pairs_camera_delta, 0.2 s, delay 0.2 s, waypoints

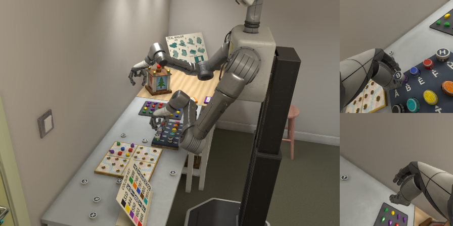R -189 -179 1886, -5 88 47, -98 -13 14, 39, tips 14 23 134, 25 78 135, 7 78 136, -11 44 71. L -58 84 1773, -4 88 47, 98 12 -14, 23, tips 15 -30 134, 26 -69 136, 7 -68 135, -11 -47 60. Base. Camera 990, 4 -88 -47

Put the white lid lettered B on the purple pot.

R: position x=+0 y=+0 z=-1 rotation rx=+0.1 ry=+0.0 rz=+0.0 grip=+1 thumb thumb_x=+0 thumb_y=-1 thumb_z=+1 index index_x=+0 index_y=+0 index_z=+0 middle middle_x=+0 middle_y=+1 middle_z=+0 ring ring_x=+0 ring_y=+0 ring_z=+0 | L: position x=-1 y=+12 z=+7 rotation rx=+0.3 ry=-0.1 rz=-0.4 grip=-2 thumb thumb_x=+0 thumb_y=+0 thumb_z=+0 index index_x=+0 index_y=+0 index_z=+0 middle middle_x=+0 middle_y=+0 middle_z=+0 ring ring_x=+0 ring_y=+0 ring_z=+0 | base forward=+0 left=+0 turn_left=+0.0
